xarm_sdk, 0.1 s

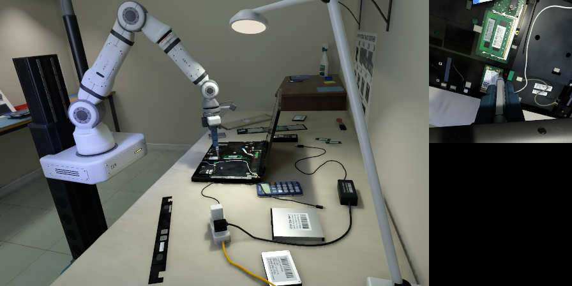R 498 210 91, 1 -1 -100, 53 -85 1, 11. Base. Camera 962 -798 505, -39 85 -35, 92 39 -9
arm.set_servo_cartesian([498.4, 209.8, 90.9, 179.3, -0.5, 32.1])
arm.set_gripper_position(87)
base.move(0.0, 0.0, 0.0)

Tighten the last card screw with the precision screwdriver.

arm.set_servo_cartesian([497.1, 213.9, 83.7, 180.4, -0.4, 1.1])
arm.set_gripper_position(0)
base.move(0.1, 0.0, 0.0)
